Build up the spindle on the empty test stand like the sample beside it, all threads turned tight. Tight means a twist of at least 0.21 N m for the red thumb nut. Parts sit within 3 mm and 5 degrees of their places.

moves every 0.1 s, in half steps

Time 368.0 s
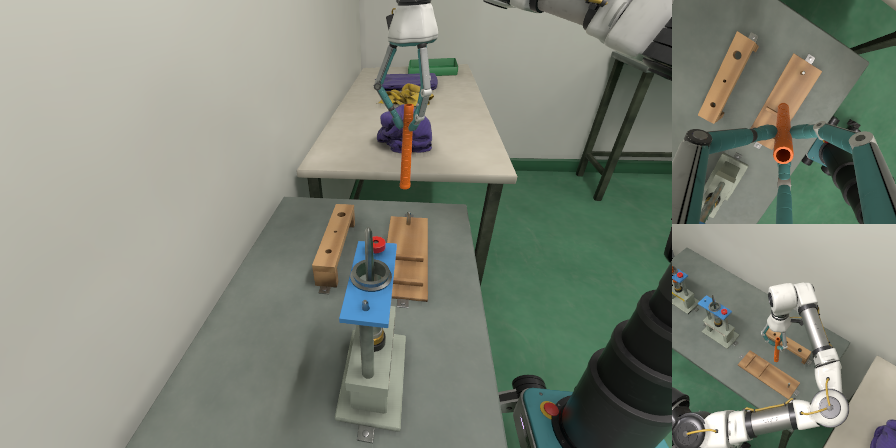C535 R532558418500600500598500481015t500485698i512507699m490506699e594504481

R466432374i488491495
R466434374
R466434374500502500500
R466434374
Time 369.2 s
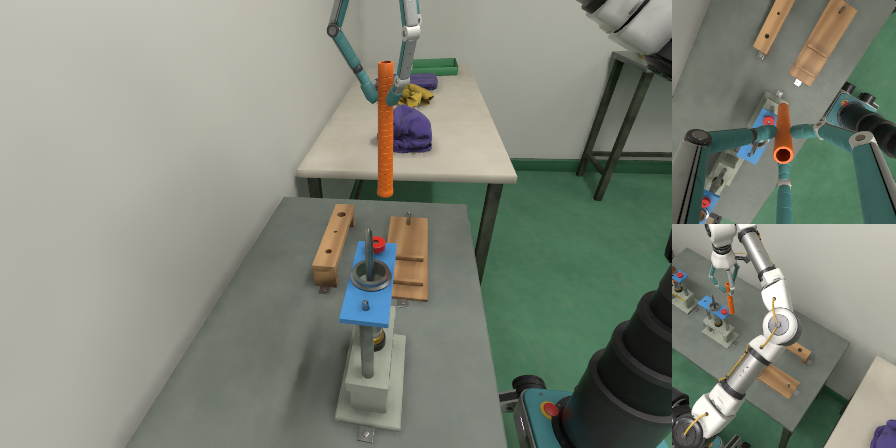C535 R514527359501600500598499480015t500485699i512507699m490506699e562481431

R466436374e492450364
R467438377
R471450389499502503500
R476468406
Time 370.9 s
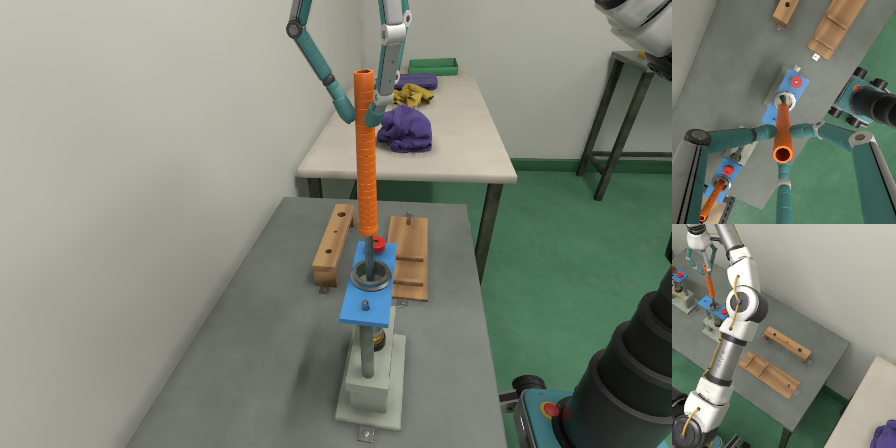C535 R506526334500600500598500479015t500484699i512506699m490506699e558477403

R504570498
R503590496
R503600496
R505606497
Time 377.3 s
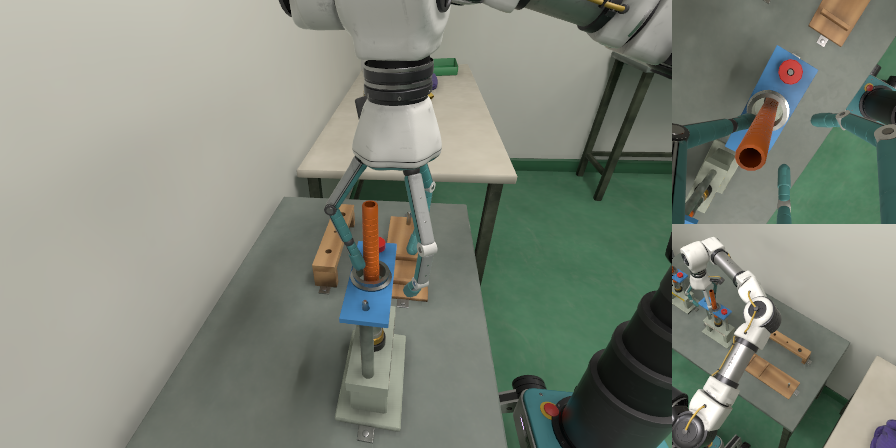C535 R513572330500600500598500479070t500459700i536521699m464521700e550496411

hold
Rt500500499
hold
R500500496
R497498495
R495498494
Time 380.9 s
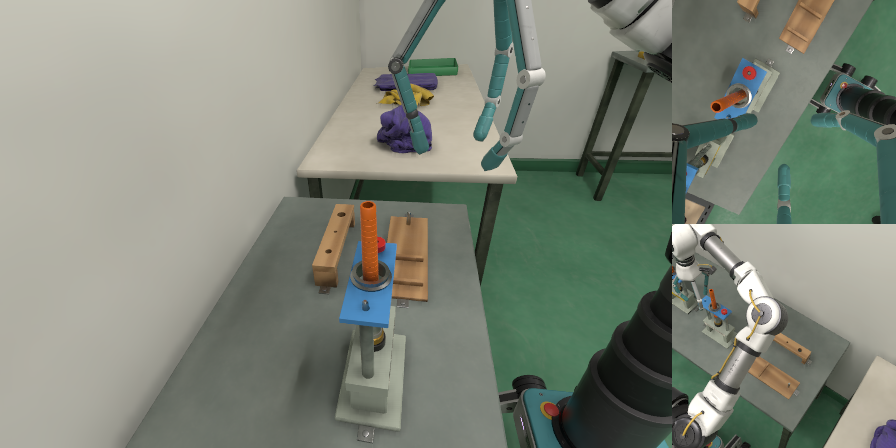C535 R532536337500600500598500479070t500459700i536521699m464521700e561477420

done
